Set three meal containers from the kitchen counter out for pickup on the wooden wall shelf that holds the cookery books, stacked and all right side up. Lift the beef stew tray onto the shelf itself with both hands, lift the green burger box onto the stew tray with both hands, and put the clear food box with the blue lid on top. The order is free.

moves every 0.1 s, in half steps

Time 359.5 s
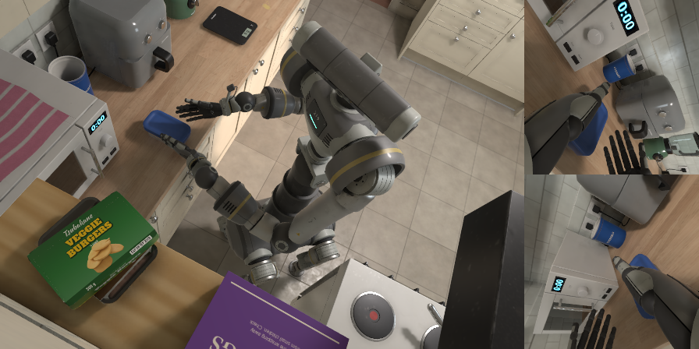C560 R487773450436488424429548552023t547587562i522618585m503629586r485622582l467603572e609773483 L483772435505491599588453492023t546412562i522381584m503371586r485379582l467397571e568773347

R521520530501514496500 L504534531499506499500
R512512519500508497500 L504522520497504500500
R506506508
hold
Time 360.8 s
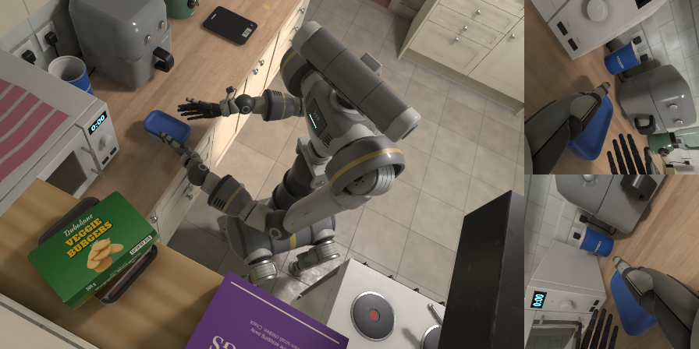C560 R484782456430490429434549557023t547587562i522618585m503629586r485622582l467603572e608774481 L478783443509492599587452488023t546412562i522381584m503371586r485379582l467397571e563773357

R476546505 L479544514e482492532
R482546502 L485546511e481490524
R485542502 L488544511e483490522
R486538501 L492540512e486492522
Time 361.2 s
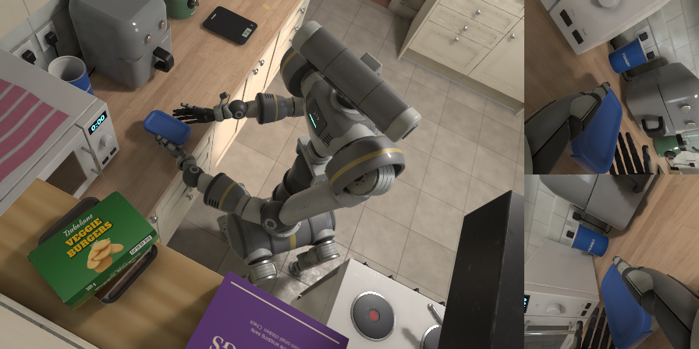C560 R480792457430490430435549558023t547587562i522618585m503629586r485622582l467603572e603775484 L474793445509492599587452488023t546412562i522381584m503371586r485379582l467397571e560771363

R487530494 L497530516e487494520
R487522488 L499522516e492496517
R488514484 L505512518e495498512
R489506482 L508506521e497498506
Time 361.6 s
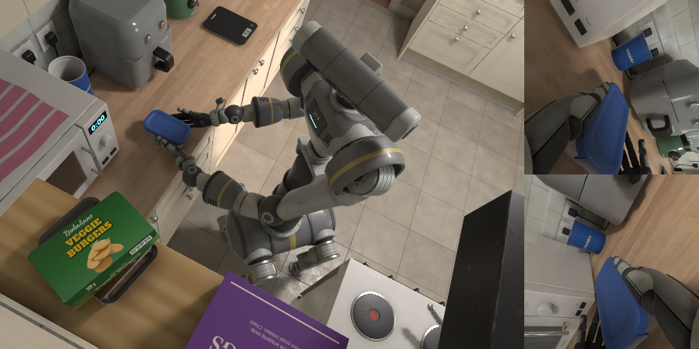C560 R477797455430490430435549558024t547587562i523619583m503629586r485622582l467603572e599777482 L474797449509492599587452488024t546412562i523380583m503371586r485379582l467397571e558770367

R492502482 L509502519500502500500i500499498e497498503
R492502482i497497503 L509500519i498500500e497498503
R493500483i496499500 L509500517i497503503l500500499e496498502
Ri496497503r499498502l499500500 L509500517i496503503e496496502
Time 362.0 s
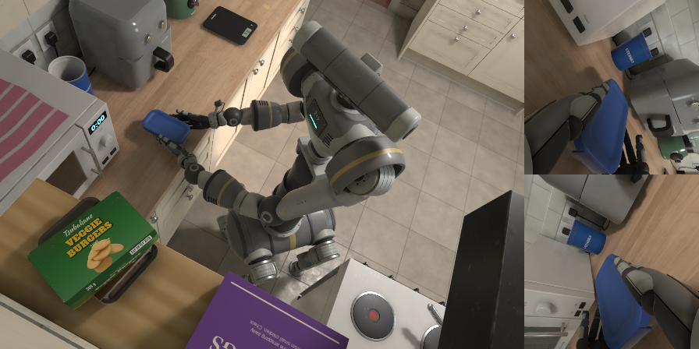C560 R476798453428491431436548560026t547587562i526622580m504630585r486623580l467604571e599779478 L475798450507493599588453490026t546412562i525377578m504370584r486377580l467396570e557770366

R495498488i495498501m500499501 L508498515i495504503m500501502l499501501e493496502
R495496488i495496503r499497503l499499501 L509494514i495504504r499503503e493496499
R498488487i494496503m500498502 L508488512i495504503l499501501e493494493
R499480489i494496503r499498503l500498502 L509478511i495503502m500501501r499504504l499502503e489490485
